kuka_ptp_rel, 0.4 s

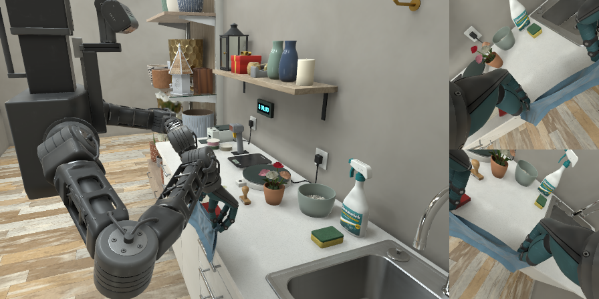R joints 32 68 -40 136 54 -86 56, 401 -251 1058, -24 0 -97, 97 0 -24, 0, tips 13 38 124, 21 49 125, 5 50 126, -13 47 122. L joints 75 14 -86 111 54 -97 93, 400 -69 1059, -25 0 -97, -97 0 25, 0, tips 15 -38 124, 21 -50 126, 4 -48 124, -13 -47 122. Torso joints 457. Base. Camera 134 -1006 1571, 34 88 -33, 93 -36 0

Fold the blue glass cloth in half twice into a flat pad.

R: PTP_REL {A1 0.03, A2 0.01, A3 -0.03, A4 0.17, A5 0.12, A6 -0.25, A7 0.11}
L: PTP_REL {A1 -0.03, A2 0.04, A3 0.03, A4 0.06, A5 0.15, A6 -0.03, A7 -0.01}
